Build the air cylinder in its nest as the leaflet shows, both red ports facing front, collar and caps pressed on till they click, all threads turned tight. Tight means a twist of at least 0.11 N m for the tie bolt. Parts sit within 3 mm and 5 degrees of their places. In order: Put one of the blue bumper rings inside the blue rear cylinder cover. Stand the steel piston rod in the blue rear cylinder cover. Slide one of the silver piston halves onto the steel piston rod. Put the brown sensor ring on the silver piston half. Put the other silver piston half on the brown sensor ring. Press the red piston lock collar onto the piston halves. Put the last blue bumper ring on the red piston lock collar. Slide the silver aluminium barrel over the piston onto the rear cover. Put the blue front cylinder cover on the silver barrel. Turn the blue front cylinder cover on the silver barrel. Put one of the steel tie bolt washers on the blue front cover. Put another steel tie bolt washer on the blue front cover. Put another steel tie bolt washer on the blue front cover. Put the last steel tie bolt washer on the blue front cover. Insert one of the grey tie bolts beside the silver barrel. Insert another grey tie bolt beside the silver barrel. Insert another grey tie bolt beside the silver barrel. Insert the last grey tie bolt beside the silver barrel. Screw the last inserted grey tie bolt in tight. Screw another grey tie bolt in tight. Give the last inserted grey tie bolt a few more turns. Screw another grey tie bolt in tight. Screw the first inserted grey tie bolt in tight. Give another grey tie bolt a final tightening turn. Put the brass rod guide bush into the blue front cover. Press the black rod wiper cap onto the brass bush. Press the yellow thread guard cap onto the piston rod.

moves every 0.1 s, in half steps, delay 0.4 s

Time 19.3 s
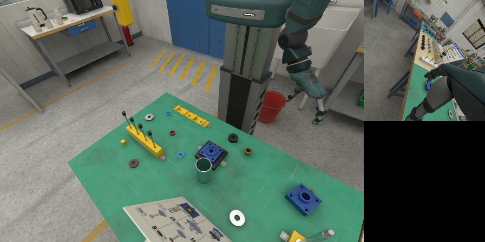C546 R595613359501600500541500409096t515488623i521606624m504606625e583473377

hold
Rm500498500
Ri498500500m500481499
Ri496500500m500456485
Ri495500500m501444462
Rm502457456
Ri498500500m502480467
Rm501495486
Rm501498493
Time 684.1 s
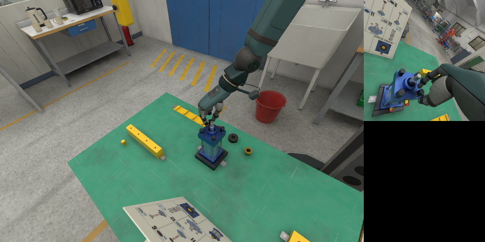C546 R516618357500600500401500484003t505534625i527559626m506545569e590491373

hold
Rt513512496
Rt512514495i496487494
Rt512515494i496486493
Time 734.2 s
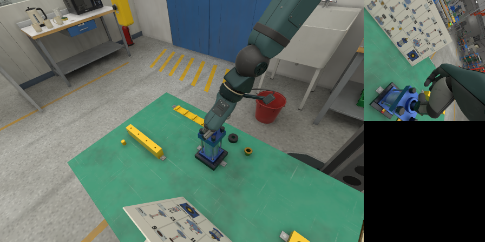C546 R517611339492595531427515433012t517528606i517566608m507543574e593488362

R498528500
R500518500
R502508500
hold
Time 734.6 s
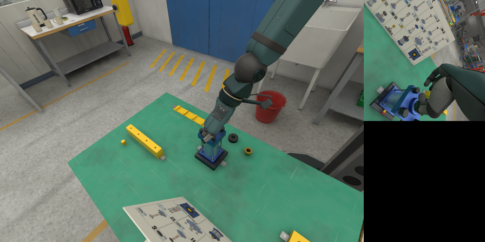C546 R516616339491595531427515433012t517528606i517566608m507543574e592493362

R500500500
hold
Rt500505500i500495500
hold
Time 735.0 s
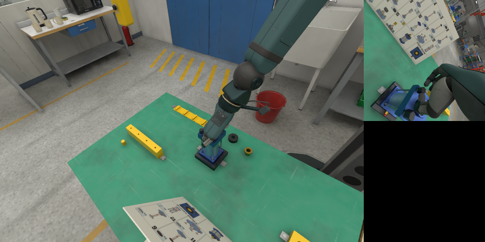C546 R516621339491595531427515433012t517528606i517566608m507543574e591497362

Ri501495500
Ri501495500
Ri501495500
Rt500497500i500495500
Rt500502499i500496498
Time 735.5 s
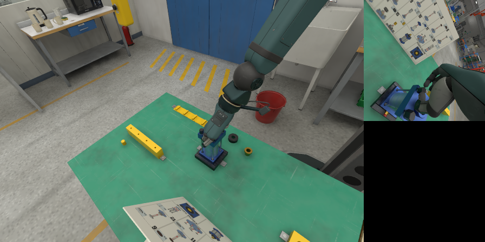C546 R516622339491595531427515433007t517531606i518562608m507543574e591497362

Rt501513494i502488492m500500497
Rt503522488i505481485
Rt503524485i505478482m500500497
Rt504525484i506476481m500500497
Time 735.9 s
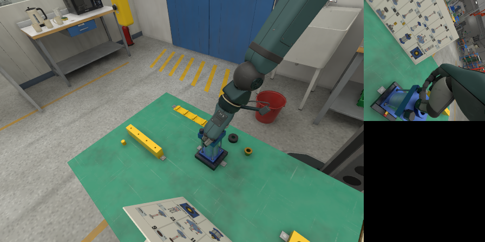C546 R516621339491595531427515433004t517532606i518558609m507543574e591497362

Rm500500497
Rm500500497
Rm500500497
hold
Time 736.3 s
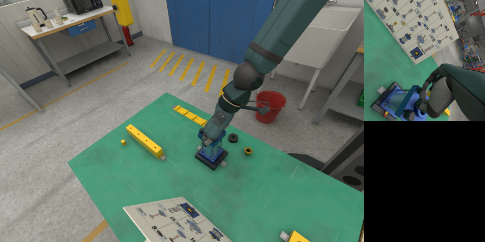C546 R516621339491595531427515433003t517533606i518558608m507543571e591497362

Rm500500497
R500502500498506498500
R500502502494512496500m500500497
R500502502492516494500
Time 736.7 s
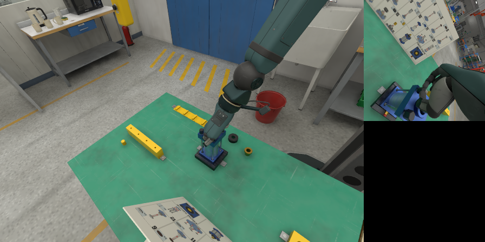C546 R516621339491595531427515433002t517534607i518558609m507544568e591497362

R498502502492518494500
R500502502492518494500m500501499
R500502502492518494500
R500502504492518494500
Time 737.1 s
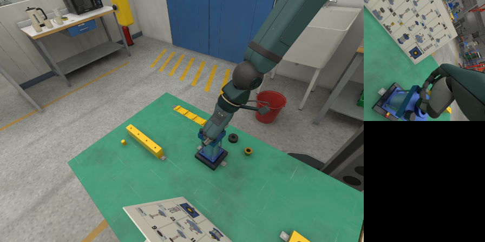C546 R516621339495596528424515437002t517534607i518558609m507544564e591497362

R500502504492518496500
R500502504492518496500
R500502504492518496500
R500502502492518496500
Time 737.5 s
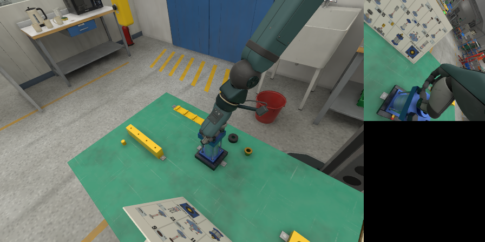C546 R516621339503597523417515446002t516534607i518558609m507544563e590497362

R500502502492518496500
R502502504490520496500
R502502504490520496500
R502502504492518496500t505525482i506476482
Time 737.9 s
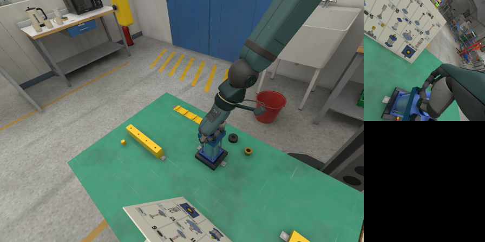C546 R516621339508598516412515456003t516534607i518558609m507544563e590497363

R502502504492518498500
R502502504490520498500
R502502504490520498500
R502502504490518498500
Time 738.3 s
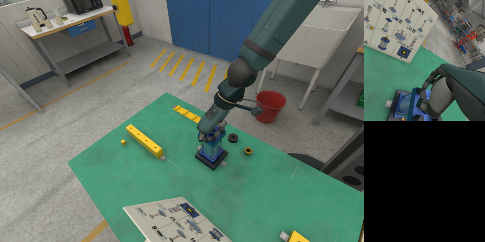C546 R516621339513599508407515467003t516534608i518558609m507544563e590497363

R502502504492518498500
R502502504490518498500
R502504504490520498500
R502504504490520498500
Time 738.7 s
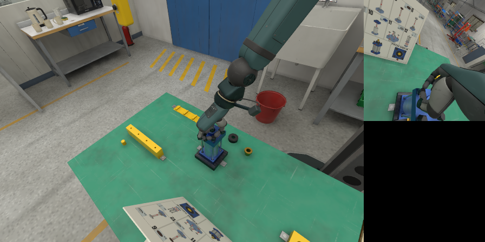C546 R517621339515599501404514477003t516534608i518558609m507544563e590497364

R502504502490518498500t507525480
R502504502492516498500
R502504502492514500500
hold
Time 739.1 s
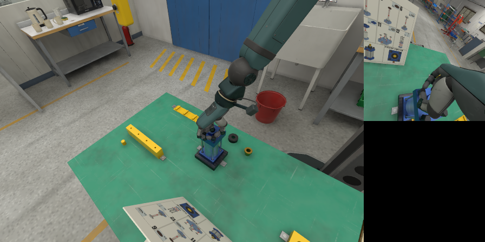C546 R517621339515598491402514490003t515533608i518558609m507544563e590497365

hold
R502504502498506498500
R502504502494510498500
R502504502492514500500
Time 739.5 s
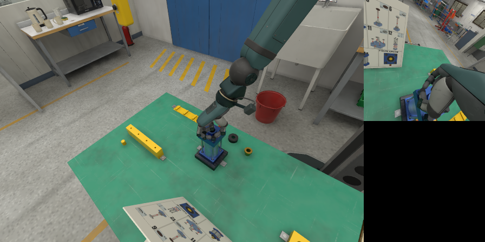C546 R517621339514598484401514500003t515533608i518558609m507544563e590497365

R502504502492514500500
R502504502492514500500t507526479i506477483
R502504502492516500500
R502504502492514500500
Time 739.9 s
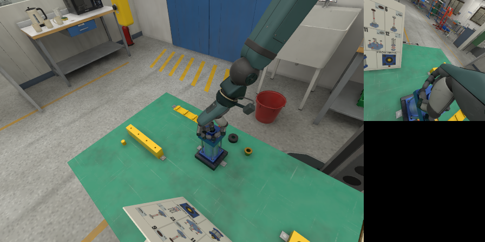C546 R517621339514597481401515504003t515533608i518558609m507544563e590497365

R502504500494510500500
R502504500496506500500
hold
hold
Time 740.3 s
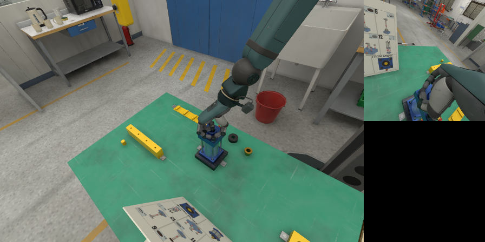C546 R517621339511596475402515512003t515533608i518558609m507544563e590496366

R500500500500500500500
hold
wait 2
R500500500500500500500
hold
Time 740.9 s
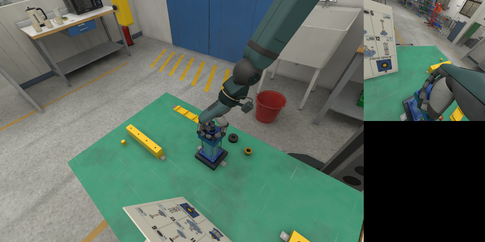C546 R517621339510595472402514515003t515533608i518558609m507544563e590496366

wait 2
Rt508526479i505478485
Rt504514492i502488494
Rt500499500i500499500
Rt500497500i500502500
Rt500495500i499505500
Rt501491500i499510499m500499503
Rt502495500i499508499m500500506
Rt502498499i500504499m500500506
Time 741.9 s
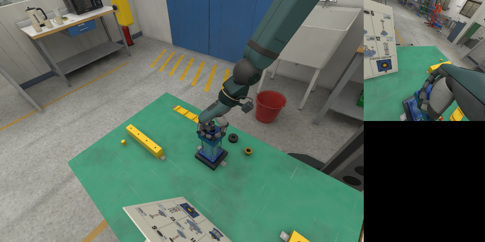C546 R517621339510595472402514515003t514533608i518558609m507544563e590496366

Rt502502499m500500506
Rm500500505
Rt501501499m500499505
hold
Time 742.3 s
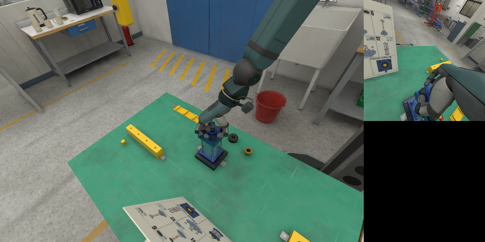C546 R517621339510595472402514515014t515526608i517566608m507544566e590496366

hold
hold
R502496500
R502484500498502500500
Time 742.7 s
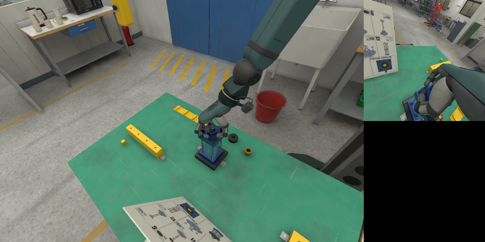C546 R517621339510595472402514515013t517527607i518567608m507544573e590496366

R500468500
R500450500504494500500
R502442498508484502500
R500456496514476504500
R500476496516470506500
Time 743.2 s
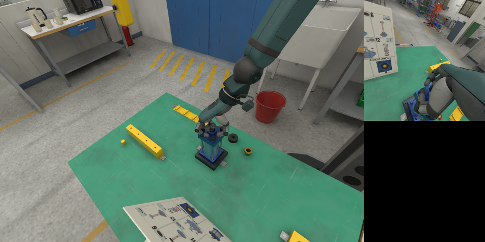C546 R517619339509595471402514516013t517527607i518567608m507543574e590495366

R500488494518468510500
R502490494518468510500
R504488496516470512500
R504488496516472512500
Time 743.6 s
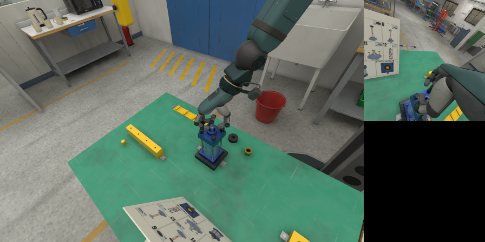C546 R517610339510597478401512507013t517527607i518567608m507543574e592486366

R502490496512478510500
R500494498508484508500
R500498500504492504500
hold
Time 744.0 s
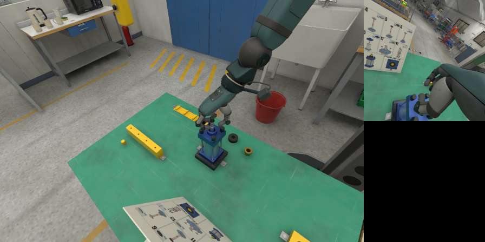C546 R517607338504600494402503482013t517527607i518567608m507543574e594484365

hold
B502500502
B509500507
R500500500 B519500515
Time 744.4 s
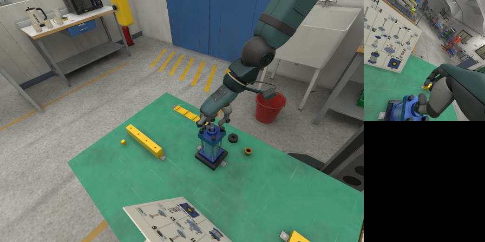C546 R517606338500600500404500472013t517527607i518567608m507543574e594483365

B529501522
R498502502 B538501530
B547501535
B554502541
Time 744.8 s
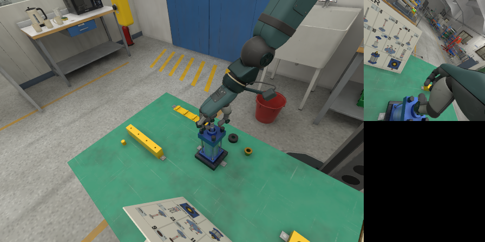C546 R517606338500600500404500472013t517527607i518567608m507543574e593483365

R498500500 B560503546
B565503549
B567503550
B568503552
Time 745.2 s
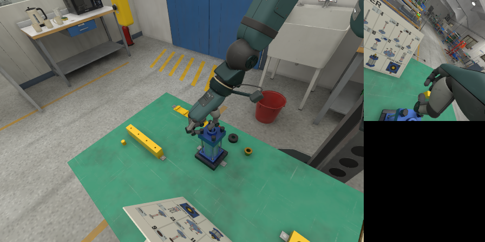C546 R507606334500600500407500462013t517527607i518567608m507543574e583483368

B568503552
B567503551
B564503548
B559503544
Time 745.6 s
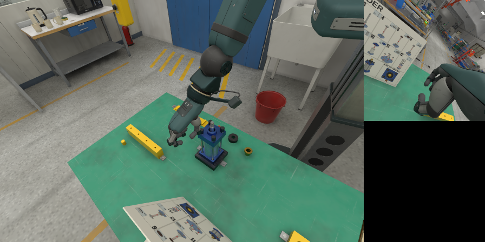C546 R493606325500600500414500449013t517527607i518567608m507543574e564483370

B552502540
B545502533
B537501527
R500500500 B528501520
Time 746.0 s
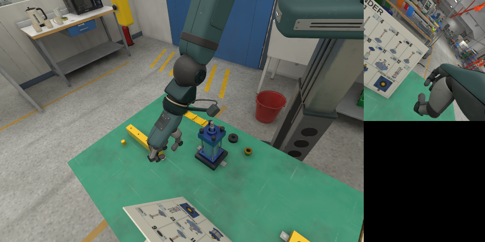C546 R481606315500600500423500436013t517527607i518567608m507543574e543483370

B517501513
R502498502 B508501507
B501501507
B499501516
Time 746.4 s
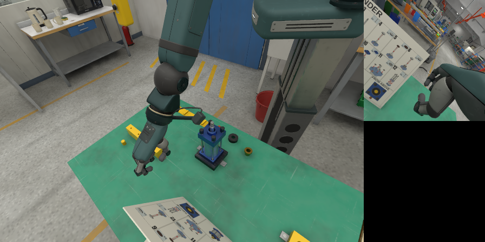C546 R473606307500600500429500429013t517527607i518567608m507543574e529483368

B499501530
R502500498 B500501543
B500501554
B500501562
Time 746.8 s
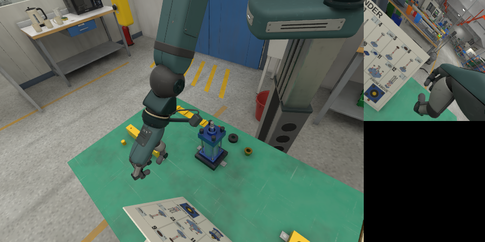C546 R473606305500600500431500427013t517527607i518567608m507543574e526483367

R502500500 B500501569
B500501574
B500501577
R500498500 B500501577
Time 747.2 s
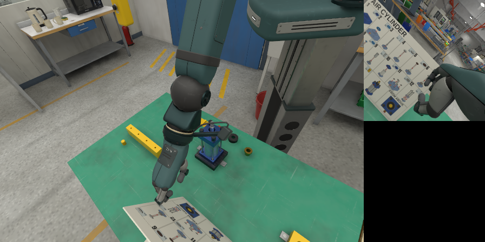C546 R491606289500600500442500419013t517527607i518567608m507543574e533483359

B499501574
B499501570
B500501564
B500501556
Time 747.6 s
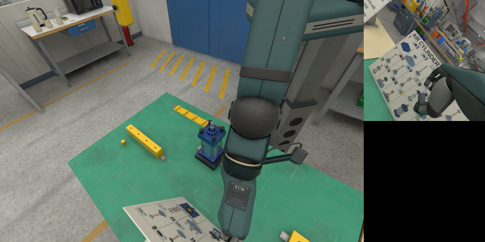C546 R523606269500600500461500408013t517527607i518567608m507543574e548483347

B499501545
R498500502 B499501533
B499501521
R498500500 B499501509
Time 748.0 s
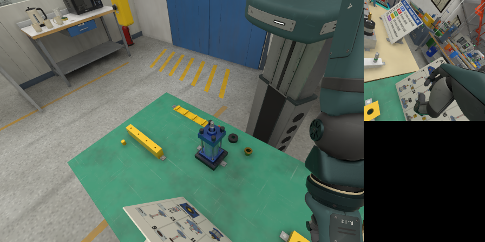C546 R555606257500600500481500402013t517527607i518567608m507543574e565483339

R496500500
hold
hold
hold
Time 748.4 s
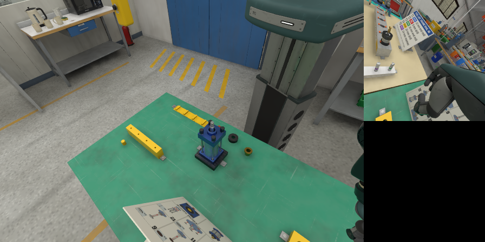C546 R570606255500600500490500401013t517527607i518567608m507543574e574483336

B500500500
Rt501498504i499503506
Rt500488514i497515515
Rt499473517i497530516
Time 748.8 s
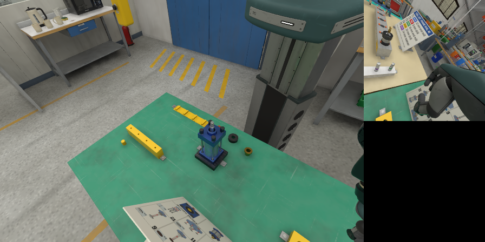C546 R569606255500600500490500401013t517527607i518567608m507543574e574483336

Rt498466513i499533509
Rt499473504
Rt498486499i501510498
Rt499493498
Rt499497499
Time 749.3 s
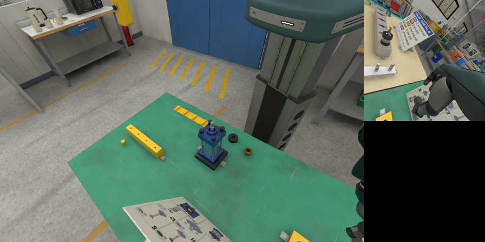C546 R569606255500600500490500401032t518516619i515582623m507543574e574483336

hold
R498502506t500512502i500493501
R496512528500502500500t500518502i500489501
R493522556i500491500
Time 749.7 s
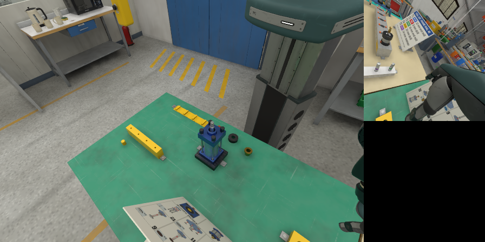C546 R569606255500600500490500401068t516490623i515603625m507543574e574483336

R489532582500504500500t500512500
R485538594500504500500t500511500i500495499
R485542600500506500500t500511500i500491500
R487544602502506500500t500504500i500490500
